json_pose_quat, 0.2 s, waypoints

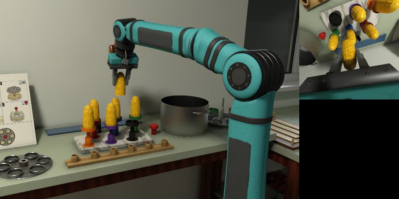R 679 67 247, 34 -5 -94, 16 99 0, 41. Camera -492 639 505, 83 -50 -24, -51 -86 3
{"arm": {"position": [0.679, 0.067, 0.247], "rotation": [0.177, 0.079, 0.981, -0.013], "gripper": 0.041}}

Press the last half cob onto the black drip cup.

{"arm": {"position": [0.622, 0.048, 0.221], "rotation": [0.175, 0.079, 0.981, -0.014], "gripper": 0.030}}
